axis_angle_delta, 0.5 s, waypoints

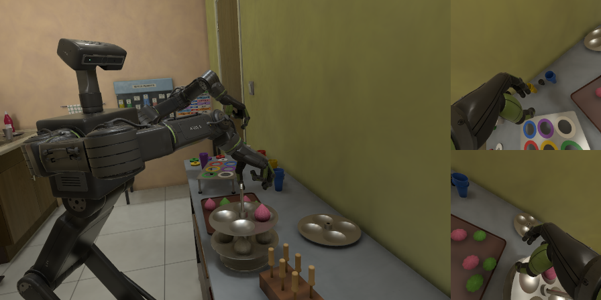R 532 -14 163, -4 8 -100, 95 31 -1, 50, tips 15 14 124, 24 80 125, 6 79 125, -10 41 66, -22 39 60. L 419 358 272, 1 0 -100, -94 -34 0, 32, tips 15 -23 124, 24 -70 125, 6 -70 125, -10 -40 66, -22 -39 60. Base. Camera 645 -784 479, -23 94 -25, 97 22 -7

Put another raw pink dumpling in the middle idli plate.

right position: -7.7 7.6 -3.9; rotation: -0.26 -0.09 -0.96 17.4; gripper: 5.0; thumb: 0.0 0.0 0.0; index: 0.0 0.0 0.0; middle: 0.0 0.0 0.0; ring: 0.0 0.0 0.0; little: 0.0 0.0 0.0
left position: 0.1 0.0 -0.1; rotation: -0.34 0.94 -0.05 0.1; thumb: 0.0 0.1 0.0; index: 0.0 0.0 0.0; ring: 0.0 0.0 0.0; little: 0.0 0.0 0.0
base: 0.0 0.0 0.0
